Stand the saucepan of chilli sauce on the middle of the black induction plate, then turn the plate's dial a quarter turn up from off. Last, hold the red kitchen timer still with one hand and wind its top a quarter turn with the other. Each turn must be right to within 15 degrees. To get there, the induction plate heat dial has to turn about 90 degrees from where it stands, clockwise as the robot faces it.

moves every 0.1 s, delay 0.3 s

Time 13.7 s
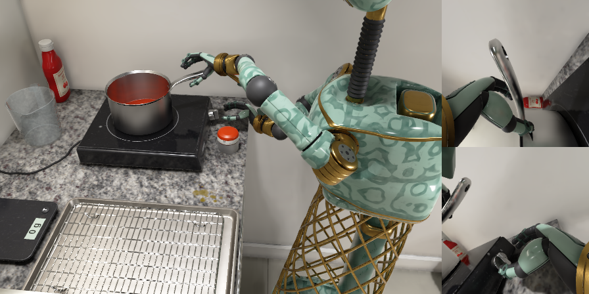C541 R502694516401513509509500600045t513510605i518568605m503568605e572699532 L474656517421561496534538414058t513496605i518425606m503426605e524627444

L514490462510498490500
L514496459511498490500
L514499460511498489500
L513499465510498490500
L512499470509498491500
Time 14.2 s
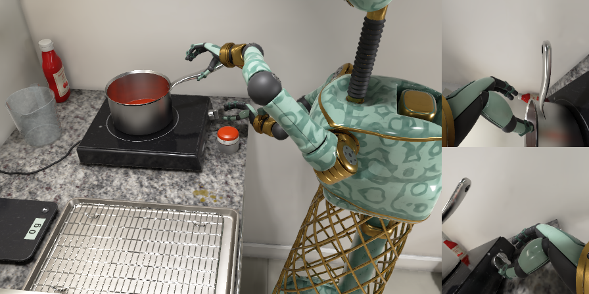C541 R502694516401513509509500600045t513510605i518568605m503568605e572699532 L481646501431572505542546422058t513496605i518425606m503426605e523617425

L509500478506498493500
L505500487503499496500
L503501495
hold
L501500499
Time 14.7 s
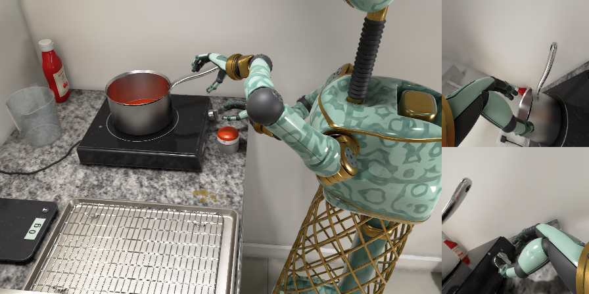C541 R502694516401513509509500600045t513510605i518568605m503568605e572699533 L487646488441580515550550430058t513496605i518425606m503426605e522615409

L501500499
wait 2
L501500498
hold
L501500498
hold
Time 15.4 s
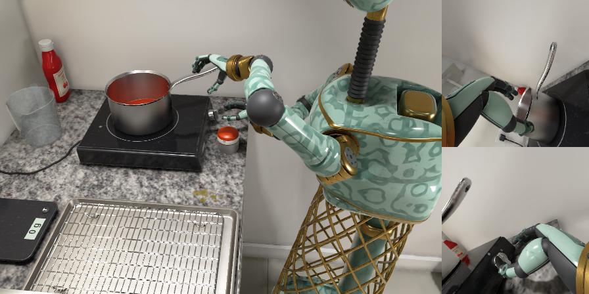C541 R502694516401513509509500600045t513510605i518568605m503568605e572699533 L487646488441580514551550430058t513496605i518425606m503426605e522615409

hold
R499500499t500505500i500496500m500496500
R497501499i500495500
R494501500t500505500i500495500m500495500
R491502500t500504500i500495500m500496500
R490502500500500499500t500504500i500496500m500496500
